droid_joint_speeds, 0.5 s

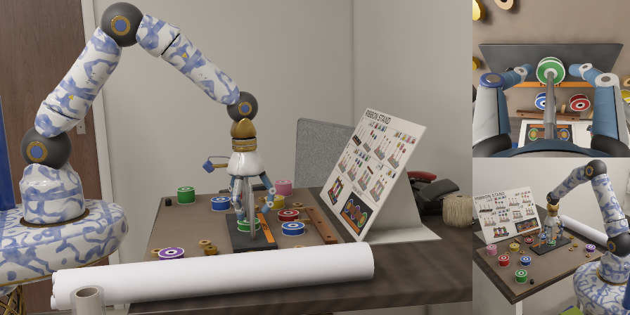R joints 25 32 10 103 -8 45 -55, 503 -136 69, 0 -1 -100, 71 70 0, 65, tips 0 -41 146, 35 20 147, -35 20 146. Torso joints 528. Base. Camera 68 -1286 449, 33 92 -20, 94 -35 -5

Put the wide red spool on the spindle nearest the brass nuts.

[-0.05, -0.27, 0.05, -0.19, 0.07, 0.46, 0.03, 0.51, 0.000, -0.003, 0.000, 0.003, 0.003, 0.000, -0.004, 0.002, 0.000, 0.000, 0.000, 0.000, 0.000]
